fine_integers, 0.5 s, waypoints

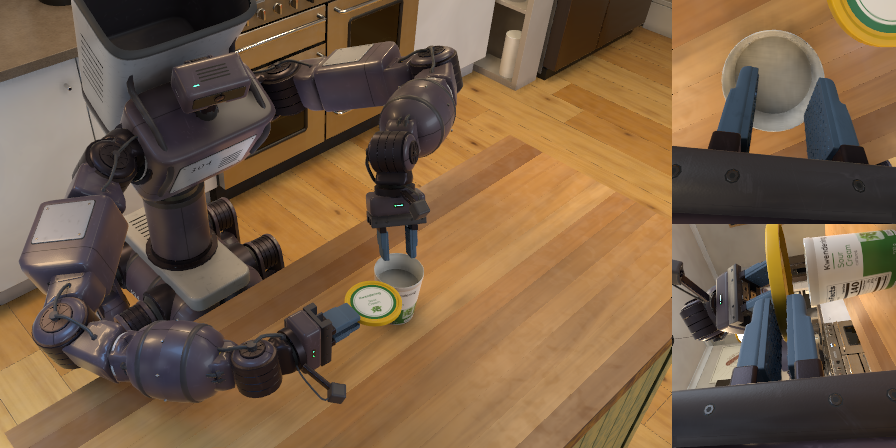R 825 -131 1076, 10 100 0, 0 0 -100, 9. L 782 27 1101, 39 -24 -89, -55 -83 -2, 36. Camera 1380 -683 1959, -55 52 -66, 67 74 2
82493,-13138,107602,-15657,769,-775,884,78228,2660,110110,28207,-8538,6848,3641

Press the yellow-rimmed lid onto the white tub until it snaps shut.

77884,-8047,106433,-15645,740,-792,618,76674,2535,111980,28173,-4611,10299,3641
